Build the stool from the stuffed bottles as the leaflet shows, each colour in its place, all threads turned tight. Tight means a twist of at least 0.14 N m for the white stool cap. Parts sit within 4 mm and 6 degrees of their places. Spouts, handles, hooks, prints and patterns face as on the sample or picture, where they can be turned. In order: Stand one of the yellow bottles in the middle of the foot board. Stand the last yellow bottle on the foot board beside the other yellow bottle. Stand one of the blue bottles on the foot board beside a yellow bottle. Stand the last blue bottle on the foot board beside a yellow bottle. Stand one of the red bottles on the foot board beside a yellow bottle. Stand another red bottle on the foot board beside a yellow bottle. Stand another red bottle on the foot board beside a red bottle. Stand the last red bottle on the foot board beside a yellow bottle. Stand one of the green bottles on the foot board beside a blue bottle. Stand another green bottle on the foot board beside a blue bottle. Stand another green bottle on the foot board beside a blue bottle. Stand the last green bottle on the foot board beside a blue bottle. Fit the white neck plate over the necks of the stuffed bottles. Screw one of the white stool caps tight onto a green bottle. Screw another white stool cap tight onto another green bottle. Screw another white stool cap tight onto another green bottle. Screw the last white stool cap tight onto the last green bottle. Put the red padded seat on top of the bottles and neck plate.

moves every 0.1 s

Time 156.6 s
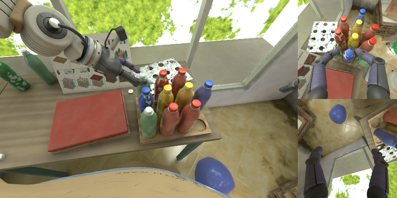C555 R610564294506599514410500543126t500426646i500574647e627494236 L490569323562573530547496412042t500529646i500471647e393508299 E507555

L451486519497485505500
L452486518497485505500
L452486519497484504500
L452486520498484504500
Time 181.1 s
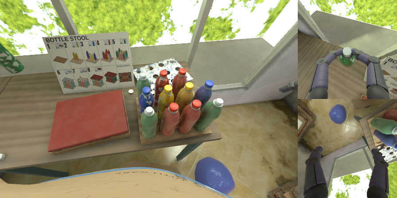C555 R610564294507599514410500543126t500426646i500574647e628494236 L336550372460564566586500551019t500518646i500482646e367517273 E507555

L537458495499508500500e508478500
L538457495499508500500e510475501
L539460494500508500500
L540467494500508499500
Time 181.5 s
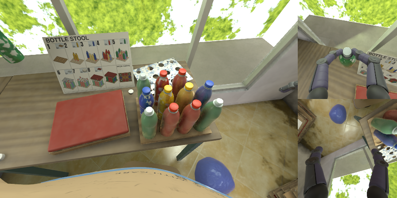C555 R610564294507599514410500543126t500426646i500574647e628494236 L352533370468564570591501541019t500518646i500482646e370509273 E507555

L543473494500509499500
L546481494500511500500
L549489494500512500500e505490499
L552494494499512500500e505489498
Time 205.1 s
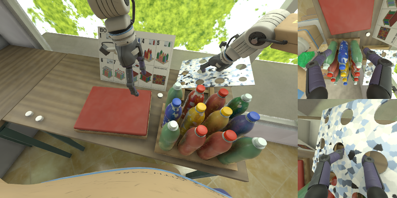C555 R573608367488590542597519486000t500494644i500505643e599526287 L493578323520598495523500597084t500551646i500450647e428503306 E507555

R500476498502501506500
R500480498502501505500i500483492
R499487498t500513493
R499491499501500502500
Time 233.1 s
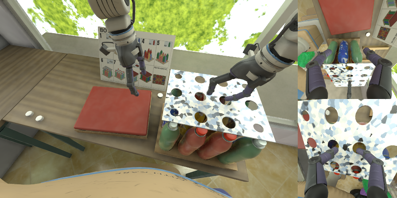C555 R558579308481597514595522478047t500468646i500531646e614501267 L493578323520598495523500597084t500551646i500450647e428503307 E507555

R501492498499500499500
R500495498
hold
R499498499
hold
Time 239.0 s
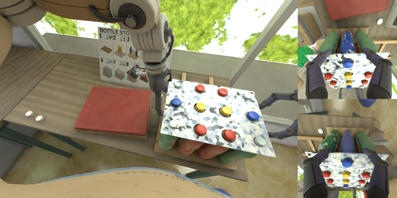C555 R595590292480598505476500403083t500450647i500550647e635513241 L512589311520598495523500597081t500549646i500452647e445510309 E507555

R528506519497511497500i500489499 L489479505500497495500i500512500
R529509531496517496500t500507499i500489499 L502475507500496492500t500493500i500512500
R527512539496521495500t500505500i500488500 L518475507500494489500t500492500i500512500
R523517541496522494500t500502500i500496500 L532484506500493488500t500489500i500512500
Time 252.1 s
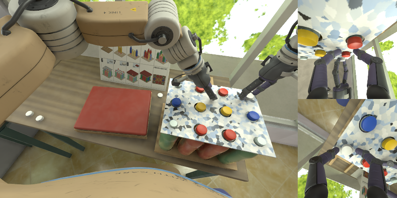C555 R588585313500600500411500455042t500471646i500529646e612498267 L557587319565576503496500600030t500523646i500477646e457527309 E507555

R499499499501449500500
R499499499500450499500e498502502 Li500498502
R498498499500449499500
R499499499500450500500 Lt500500501
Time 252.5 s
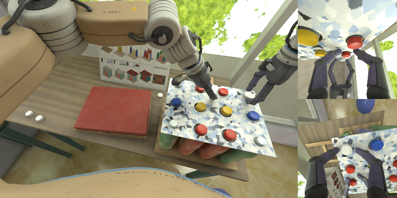C555 R588585313500600500467500406042t500471646i500529646e612497267 L557586319565576503496500600030t500523646i500477647e457526309 E507555

R499499499500449500500e500501502
R499498499500449500500
R499499499500448500500
R499499499500449500500e499502502
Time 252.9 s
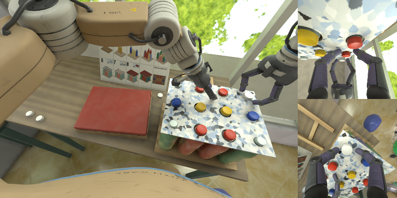C555 R588586313500600500542500409042t500471646i500529646e612497267 L557587319565576503496500600029t500523646i500477647e457527309 E507555

R499498499500449500500
R499499499500448500500
R499499499500448500500e500502502
R499498499500449500500
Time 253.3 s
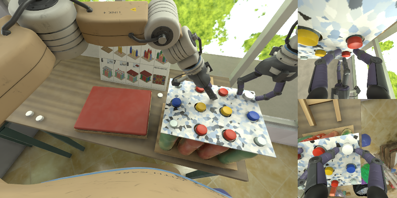C555 R588586313500600500594500466042t500471646i500529646e612498267 L557586319565576503496500600029t500523646i500477647e457527309 E507555

R499499500500450500500 Li500497501
R499499499500449500500e500502502 Lt500501500
R499498499501449500500
R499499499500450500500
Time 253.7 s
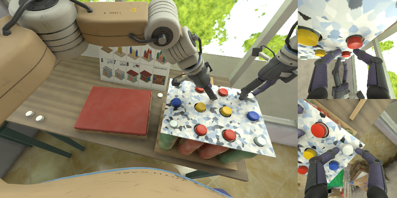C555 R588586313500600500591500541042t500471646i500529646e612497267 L557587319565576503496500600030t500523646i500477646e457527309 E507555

R499499499500453500500 Lt500501500
R499498499500470500500
R499498499
hold
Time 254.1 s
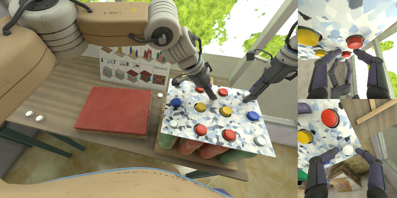C555 R588586313500600500570500571042t500471646i500529646e611496267 L557587319565576503496500600030t500524646i500477646e457527309 E507555

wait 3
R499499499
R499500500
hold
Lt500500501
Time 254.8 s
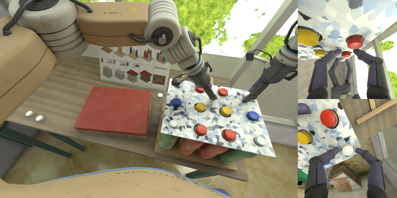C555 R588586313500600500571500571042t500471646i500529646e611496267 L557587319565576503496500600030t500523646i500477646e457527309 E507555

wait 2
R499499498t500504500i500496500
hold
Rt500504500i500496500
Rt500504500i500496500
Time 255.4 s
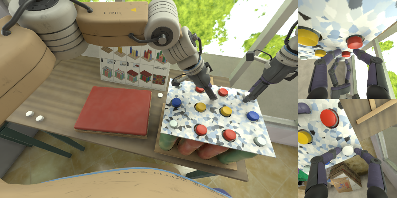C555 R588586313500600500571500571033t500475645i500525646e611496267 L557587319565576503496500600030t500523646i500477646e457527309 E507555

Ri500496500 Li500497502
Rt500504500i500496500
Rt500504500i500501500
Ri500501500 Lt500501500
Rt500509497i500484495
R499499499500503500500t500519492i500468487
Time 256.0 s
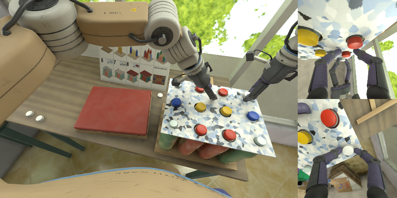C555 R588586313500600500571500571027t500480646i500523646e611496267 L557587319565576503496500600030t500524646i500477647e457527309 E507555

R499499499500522500500t500527486i500458477
R499500499500543500500i500460478
R499500499500553500500t500528486i500460477
R499499499500555500500
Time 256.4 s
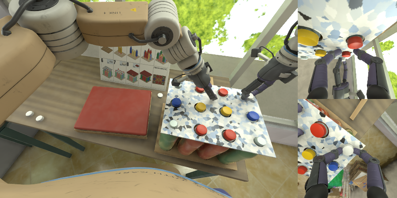C555 R588586313500600500597500525023t500481645i500521646e613499267 L557587319565576502496500600030t500524646i500477647e457527309 E507555

R499499499500554499500t500527487
R499499499500553499500
R500499499500553500500
R500499498500554500500e501503501
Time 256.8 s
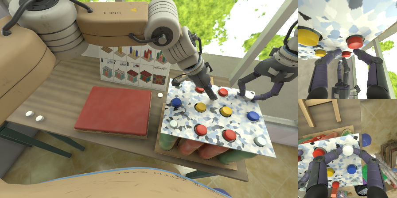C555 R588586313500600500584500446023t500481645i500521646e615502268 L557587319565576502496500600030t500524646i500477647e457527309 E507555

R499499498500554500500e497497500 Li500496501
R499499499500555499500
R499499499500553499500e499502502
R499499499500553500500e498498501 Lt500501501
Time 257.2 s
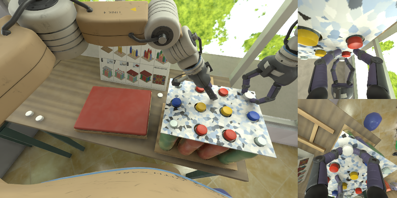C555 R588586313500600500518500402023t500481645i500520646e614502268 L557586319565576503496500600030t500523646i500477646e457527309 E507555

R499499498500554500500
R499499498500554500500
R499499498500554500500e499500501
R499499498500554500500 Li500497502
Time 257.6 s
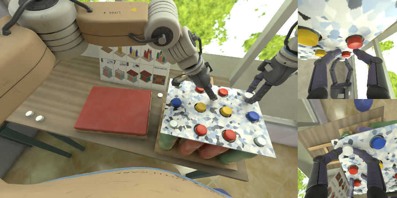C555 R588587313500600500441500419023t500481645i500520646e614502268 L557587319565576503496500600030t500523646i500476646e457527309 E507555

R499499498500554500500e499502502
R499499499500554500500e497498501 Lt500502501
R499499499500555500500
R499499498500553500500e500502502
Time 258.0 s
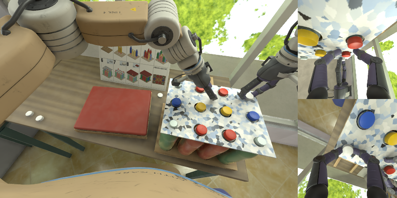C555 R589586313500600500401500489023t500481645i500520646e615502268 L557586319565576503496500600030t500523646i500477647e457527309 E507555

R499499498500554500500e498499501
R498499498500553500500e497498501
R498499499500553500500 Lt500502501
R499499499500553500500e499501502
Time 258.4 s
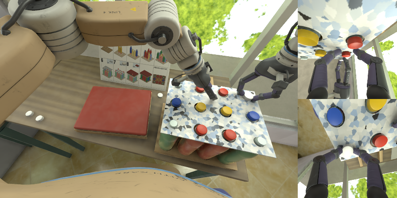C555 R589586313500600500424500565023t500481645i500520646e615502268 L557586319565576503496500600030t500523646i500477647e457527309 E507555

R499499499500553500500e498498501
R498499499500551500500
R499499499500532500500
R499499499
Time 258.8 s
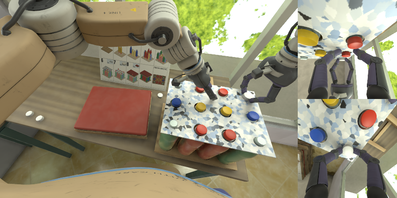C555 R589587313500600500480500598023t500481645i500520646e615503268 L557587319565576503496500600030t500523646i500477647e457527309 E507555

hold
R499499499500501499500
hold
hold
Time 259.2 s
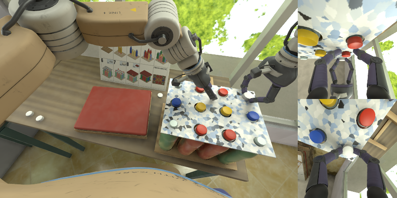C555 R589587313500600500482500598023t500481645i500520646e615503268 L557587319565576503496500600030t500523646i500477647e457527309 E507555

R499500499500515500500 Lt500502500
R499500499500526500500 L497508499
R499500499500519500500
Lt500502501
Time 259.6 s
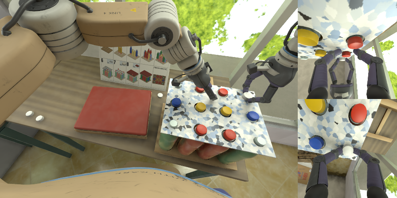C555 R588587313500600500505500600023t500481645i500520646e615504269 L557587319566576503496500600030t500524646i500477647e457527309 E507555

hold
hold
R499500499500500500500t500514495i500478492 L497502499
R499499499500499500500t500499500i500499500 L497496499
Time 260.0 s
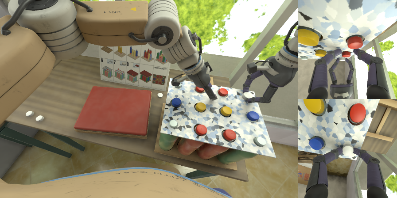C555 R588587313500600500506500600024t500480645i500521646e615504268 L556586319565576503496500600031t500524646i500477647e457526309 E507555

Rt500498500i500502500 L498484499
R499498498t500497500i500504500e497496500 L499472499t500499500i500499500
R498493498t500493500i500508500e495492499 L498475498i500502499
R498486498t500491501i500508501e494489498 L498482498t500498499
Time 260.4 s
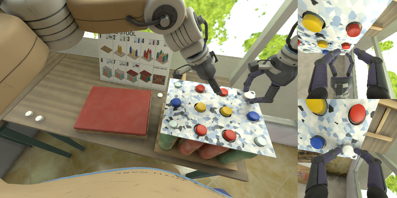C555 R588585313500600500505500600036t500474645i500527646e614502267 L556577319564577503496500600032t500524647i500475648e456521308 E507555

R498478498t500494501e492485496 L498491499i500502499
R499473499i500502500e491484495
R499476499e491486496
R498483499e493490498
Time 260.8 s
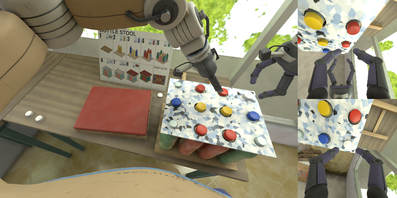C555 R588575313500600500505500600043t500470646i500530646e612495264 L556576319564577503496500600030t500523646i500477647e457520308 E507555

R498491499
hold
hold
hold
B501504504
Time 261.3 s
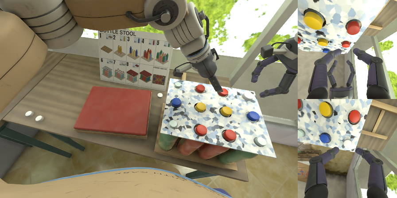C555 R588574313500600500506500600043t500470646i500530646e611493264 L556576319564577503496500600030t500523646i500477647e457520307 E507555

B504516516
B507531530
B509542541
B510547545
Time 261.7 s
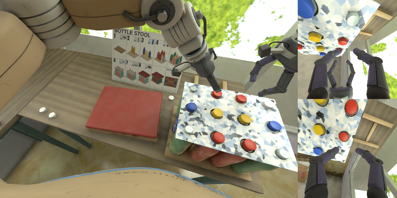C555 R587574313500600500505500600043t500470646i500530646e608493265 L555576320564577503496500600030t500523646i500477647e454520308 E507555

B510543541
B507530529
B503514514
hold
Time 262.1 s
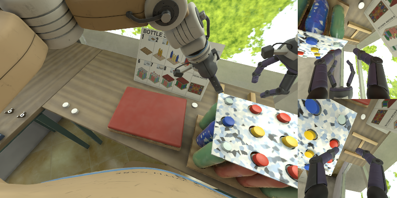C555 R589573312501600500505500600043t500470646i500530646e614493262 L557576318565576502496500600030t500523646i500477647e459520306 E507555

hold
R500499500
hold
hold
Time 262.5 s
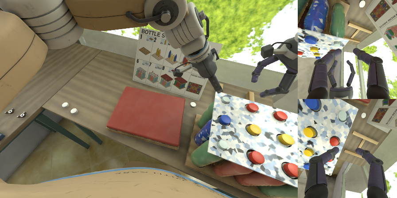C555 R588574313500600500506500600043t500470646i500530646e611493264 L556576319564577503496500600030t500523646i500477647e456520308 E507555

hold
hold
hold
hold
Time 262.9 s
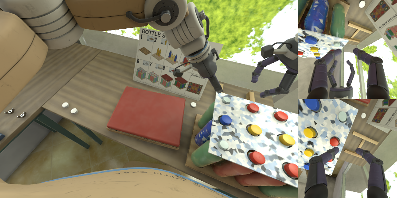C555 R588574313500600500505500600043t500470646i500530646e611494264 L556576319564577503496500600030t500523646i500477647e457520308 E507555

E498500
E483499
E455496
E423492
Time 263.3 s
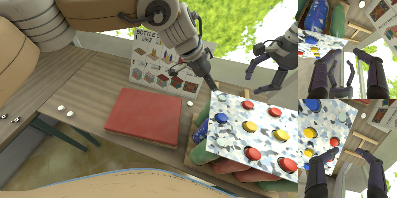C555 R585574316500600500502500600043t500470646i500530646e610494268 L553576321564577505492500600030t500523646i500477647e454520306 E505555

E400489
E394489
E409491
E441494
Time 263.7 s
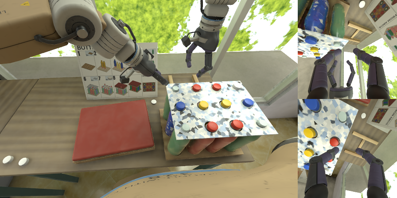C553 R544575343500600500462500592043t500470646i500530646e585494308 L512577334557577530453500588030t500523646i500477647e427521281 E482552

hold
hold
hold
hold
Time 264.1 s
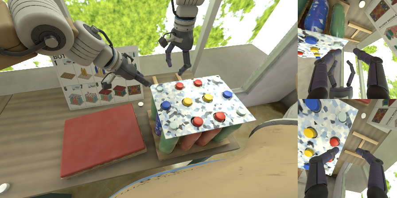C552 R526575348500600500448500585043t500470646i500530646e573495320 L496577335551577539440500580030t500523646i500477647e421521269 E473551

hold
hold
R500496498500492500500t500499500i500501501 L494498495499499500500
R500492498500483500500 L487497490498499501500
R499487498500470500500i500501500 L477496483497497503500
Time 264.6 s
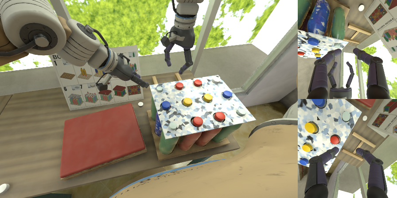C552 R526573348500600500433500574045t500469646i500531647e573494319 L492577332550578538439501579030t500523646i500477647e418520268 E473551

R497484498500459500500t500499500 L467495476496496504500
R490486500501455500500e485488493 L461495471495496504500
R481492502501454499500e475490495 L458494470494495504500
R467499504500452499500e462496499 L455494469493494505500
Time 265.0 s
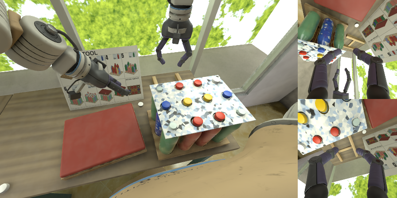C552 R520569349500600500401500515046t500468646i500531646e567489317 L475575321542583536433502574030t500523646i500477647e405517263 E473551

R455506506500452500500 L455494468493494505500
R452510507500453500500 L455495469493494505500
R454513506500452500500e451518504 L455495469494494506500
R459518505501451501500e457523506 L456494468494494506500
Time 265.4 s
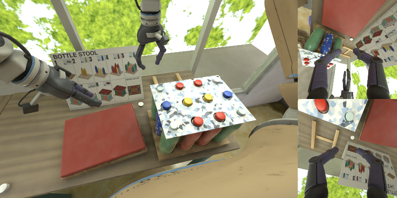C552 R501574353501600499416500445046t500468646i500531646e546492318 L455573308532589532426503567030t500523646i500477647e393513253 E473551

R467523504501453501500e466525505 L457494468494494506500e480484472
R475529503501452501500e472528507 L456494468493494506500e481481469
R483535502500452501500e480529509 L457494469494494505500e483482468
R490542501500452500500e487531511 L457494469494494506500e485483467
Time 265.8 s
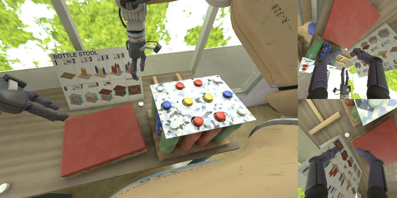C552 R490589355500600499474499403046t500468646i500531646e535504321 L436571295522594528420501560030t500523646i500477647e383506239 E473551

R496546500501453501500e493533513 L458494469494494506500e489482466
R499550499501452501500e497535513 L457494469494494506500e490486466
R501549499501453501500e496535510 L458494470495494506500e493487467
R502550500500453500500e495537508 L457494470495494506500e497485466
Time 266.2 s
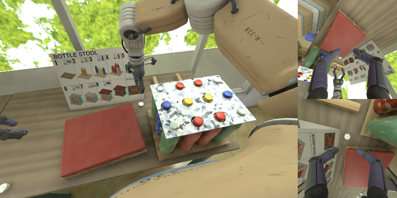C552 R489611355500600500544499410046t500468646i500531646e533518326 L416569282512597522414498552030t500523646i500477647e378499223 E473551

R502550499500453500500e494539505 L457494469495493506500e499486467
R501547499501456501500e493537503 L457494469495493506500e500489469
R501539499501462501500e494531500 L458494470495494507500e502490473
R502527499501472500500e494524498 L458494471496494507500e501495476
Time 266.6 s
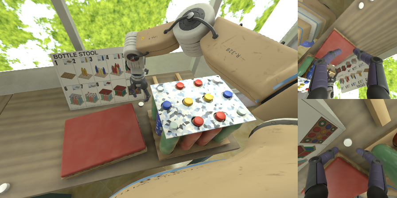C552 R489631355501600500588499453046t500468646i500531646e530533328 L396567269501599517410494543030t500523646i500477647e377495207 E473551

R502517499500483500500e496517498 L457493470496493507500e498500478
R501507499500492501500 L460494472496493506500e497503483
L465495475496494506500e498502487
L476496482497496505500e501499492
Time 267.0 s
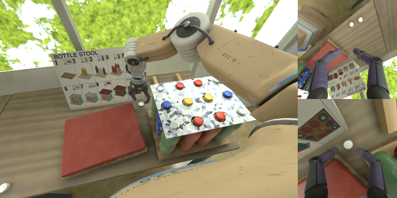C552 R489634355500600500593500464046t500468646i500531646e530537328 L379566258493599512407489535030t500523646i500477647e376496198 E473551

L485496489498498504500e503497496
L494497495e502497500
hold
hold
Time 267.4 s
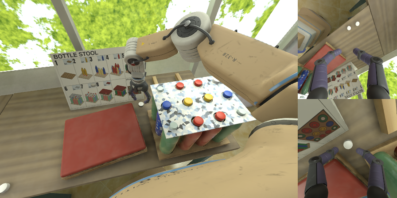C552 R489634355500600500593500463046t500468646i500531646e530537328 L376565256490599511407487535030t500523646i500477647e376496195 E473551

hold
L501498499
R502498499
R503498499
hold
R503499499
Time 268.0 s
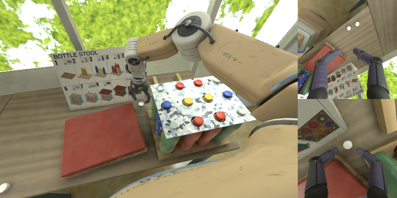C552 R490634355500600500593500463046t500468646i500531646e530537328 L376565256490599511407487535030t500523646i500477647e376495196 E473551

hold
hold
R501504499
R501509500
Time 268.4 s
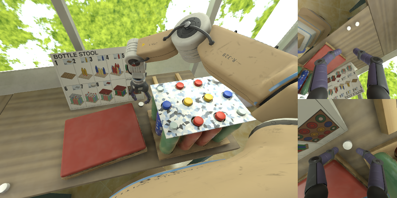C552 R490636355500600500593500463046t500468646i500531646e530538328 L376565256490599511407487535030t500523646i500477647e376495196 E473551

R501513500
R502516500t500505500i500495500
R502514499
R501509499t500505500
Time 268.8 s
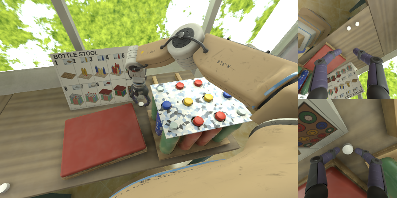C552 R490642355500600500593500463038t500473646i500527646e528543327 L376565256490599511407487535030t500523646i500477647e376495196 E473551

R501504499t500505500i500496500
R502500499t500505500i500496500
Rt500505500i500496500
Rt500505500i500496500
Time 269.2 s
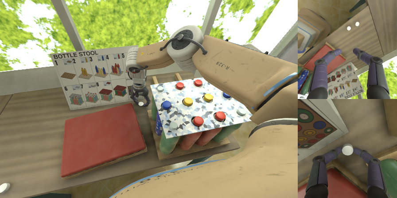C552 R490643355500600500593500463029t500478646i500523646e528544326 L376565256490599511407487535030t500523646i500477647e376495196 E473551

Rt500505500i500496500
Rt500504498i500494498
Rt500511496i500483494
Rt500517492i500473488
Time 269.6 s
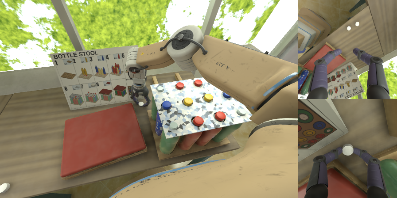C552 R490643355500600500593500463025t500480646i500522646e528544326 L376565256490599511407487535030t500523646i500477647e376495196 E473551

Rt500519492i500472488
Rt500519492
hold
R501494499
